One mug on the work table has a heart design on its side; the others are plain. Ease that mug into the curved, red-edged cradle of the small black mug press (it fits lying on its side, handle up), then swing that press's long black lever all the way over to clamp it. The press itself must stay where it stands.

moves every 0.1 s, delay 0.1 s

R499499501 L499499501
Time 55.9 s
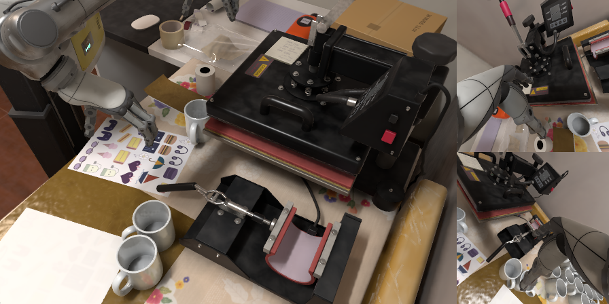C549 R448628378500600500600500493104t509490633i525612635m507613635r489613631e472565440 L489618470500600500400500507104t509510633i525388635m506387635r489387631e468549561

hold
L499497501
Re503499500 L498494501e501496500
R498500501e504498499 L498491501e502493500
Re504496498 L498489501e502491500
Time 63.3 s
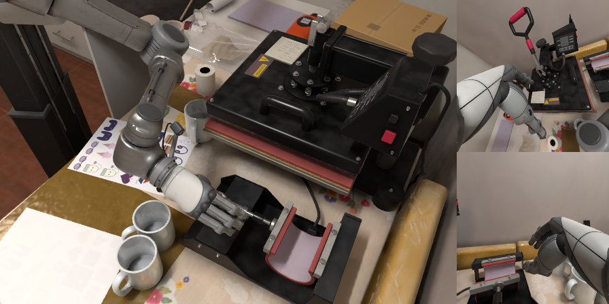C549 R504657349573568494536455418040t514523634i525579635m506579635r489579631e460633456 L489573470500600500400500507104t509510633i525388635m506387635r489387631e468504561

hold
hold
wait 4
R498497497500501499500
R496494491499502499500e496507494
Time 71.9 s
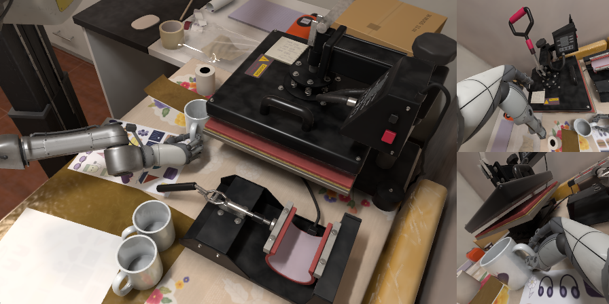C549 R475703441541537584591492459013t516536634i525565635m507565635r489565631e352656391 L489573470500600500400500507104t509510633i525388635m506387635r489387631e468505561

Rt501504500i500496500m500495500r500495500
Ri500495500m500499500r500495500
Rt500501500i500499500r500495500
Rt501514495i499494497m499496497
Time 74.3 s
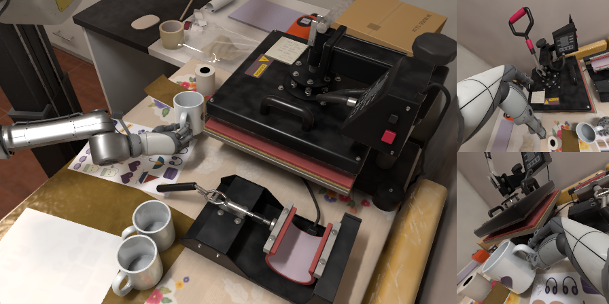C549 R469691440541537583591492459005t517540634i526561635m507561635r489557632e341653397 L489573470500600500400500507104t509510633i525388635m506387635r489387631e468505561

Rt502531486
Rt502530486
R499499502t502530486
R499498502t502530486
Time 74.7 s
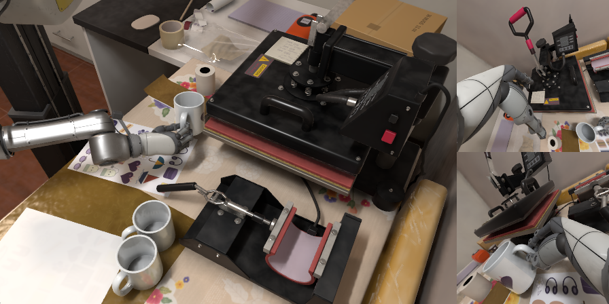C549 R468691440541537583591492459005t517540634i526561635m507561635r489557632e341653396 L489573470500600500400500507104t509510633i525388635m506387635r489387631e468505561

R499498502t502530486
Rt502530486
Rt502530486
Rt502530486
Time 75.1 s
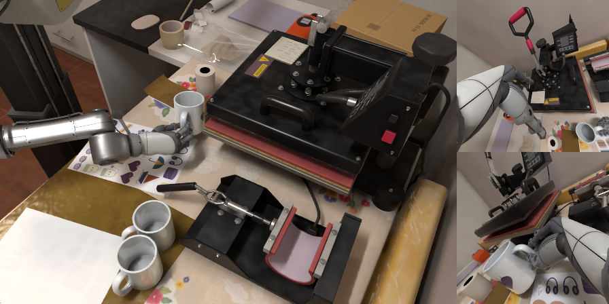C549 R468690440541537583591492459005t517540634i526561635m507561635r489557632e341653397 L489573470500600500400500507104t509510633i525388635m506387635r489387631e468505561

R497496498t502530486
R494492492499500500500t502530486
R490485483498500501500t502530486
R486477474497500501500t502530486
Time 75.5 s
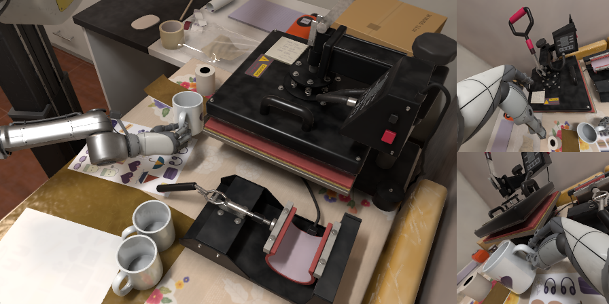C549 R467689438541538583591492459005t517540634i526561635m507561635r489557632e340652396 L489573470500600500400500507104t509510633i525388635m506387635r489387631e468505561

R483470466496501501500t502530486r500499500
R483466461494501501500t502530486e480474480
R487464458493501502500t502530486
R495464457492501503500t502530486
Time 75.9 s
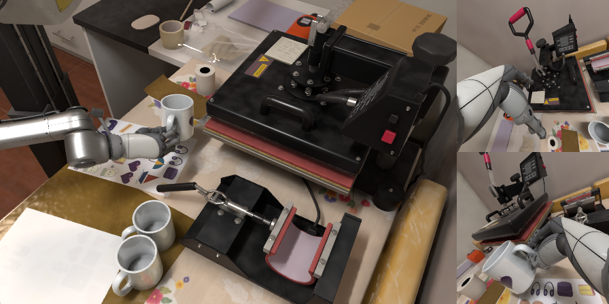C549 R461677423541545579591491458005t517540634i526561635m507561635r489556632e332644389 L489573470500600500400500507104t509510633i525388635m506387635r489387631e468505561

R505465457490501503500t502530486
R515466457488502503500t502530486
R522467458487502503500t502530486i496481491
R527469460486502504500t502530486
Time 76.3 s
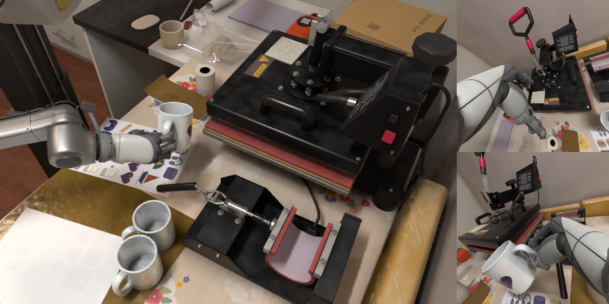C549 R463664405539559571590490458005t517540634i526561635m507561635r489556632e331636379 L489573470500600500400500507104t509510633i525388635m506387635r489387631e468505561

R529470461486502504500t502530486
R530470461486502504500t502530486i495482492
R529471461486503504500t502530486r500497498
R529473461485503504500t502530486
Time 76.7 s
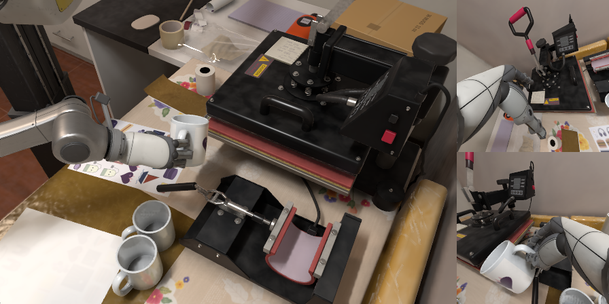C549 R475653387536574557590488459005t517540634i528560635m507562636r489556632e344631366 L489573470500600500400500507104t509510633i525388635m506387635r489387631e468505561

R529478461483503505500t502531485r500496498
R529482461482503505500t502531485
R527486462481503506500t502531485i494482491
R525490463481503506500t502531486
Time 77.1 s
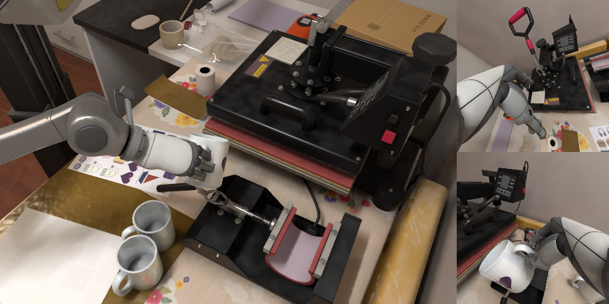C549 R487646369532588536590485458005t517540633i528560635m507562636r489555631e359623354 L489573470500600500400500507104t509510633i525388635m506387635r489387631e468504561

R523494465481502506500t502531486
R522498466481502505500t503531486
R520501468481503505500t503531486m499487494r500499500
R519503469481503505500t503531485r500501500
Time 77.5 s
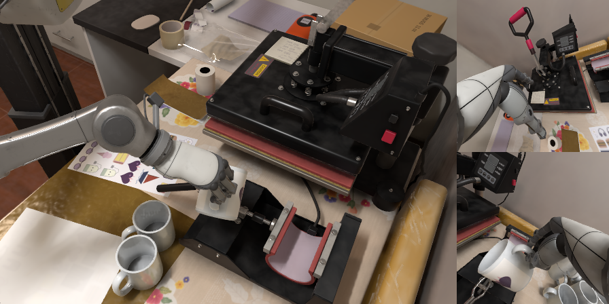C549 R498645351523597508590482460005t517540634i528559635m507562636r489553630e375614346 L489573470500600500400500507104t509510633i525388635m506387635r489387631e468504561

R519504470480503506500t503531485r500502501
R519506471480503506500t503531486r500499500
R520508471481502506500t503531486r500498499
R520511471481502505500t503531486r500499499
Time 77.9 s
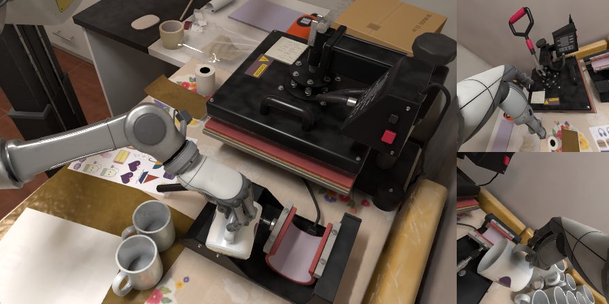C549 R506648337514597481590480462005t517540634i528559635m508562636r489553630e388613346 L489573470500600500400500507104t509510633i525388635m506387635r489387631e468504561

R521515473482502505500t503531485r500501500
R522522477485502504500t503531485m498487493r500499500
R522526482489501503500t503531485
R519529488492501502500t504531485
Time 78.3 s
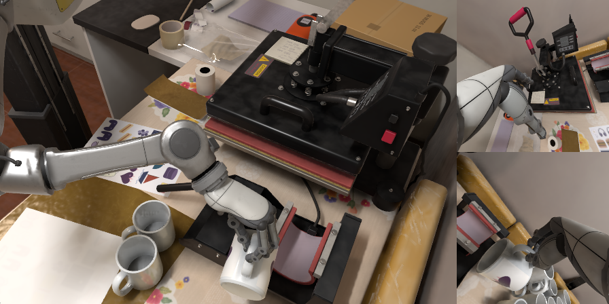C549 R513654326507592462590478463005t517540634i528559634m508562636r489552630e397616348 L489573470500600500400500507104t509510633i525388635m506387635r489387631e468504561

R517530493494500501500t504531485r500502501
R516532496t504531485i494482491
R515532498498500500500t504531486
R514532499499500500500t504531485e521515516
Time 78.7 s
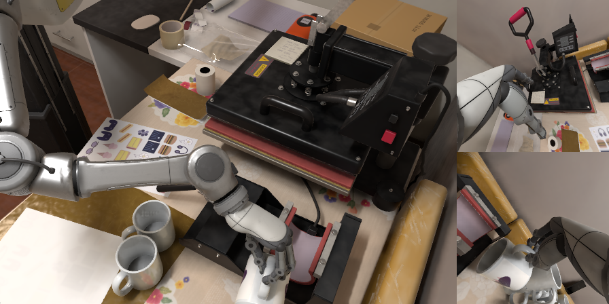C549 R521667321505590456591478464005t517539634i530557634m508562636r489553630e406623353 L489573470500600500400500507104t509510633i525388635m506387635r489387631e468504561

R513528500t505532485m498486493e519512514
R511522500499499500500t505532485i490484492
R506515502t505532485
R502505502t505532485
